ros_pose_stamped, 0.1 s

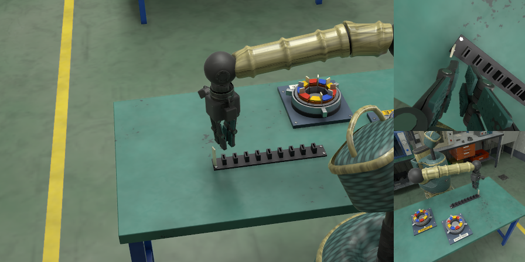R 674 -35 118, -1 -1 -100, -10 -99 1, 13. Base. Camera -492 737 1234, 68 -40 -61, -54 -84 -6
pose: {position: {x: 0.6742, y: -0.0349, z: 0.1176}, orientation: {x: 0.999, y: -0.052, z: -0.004, w: 0.004}}
gripper: {position: 0.0130}
base: {forward: 0.0000, left: 0.0000, turn_left: 0.000}

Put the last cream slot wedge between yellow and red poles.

pose: {position: {x: 0.6740, y: -0.0157, z: 0.1091}, orientation: {x: 0.999, y: -0.041, z: -0.003, w: -0.001}}
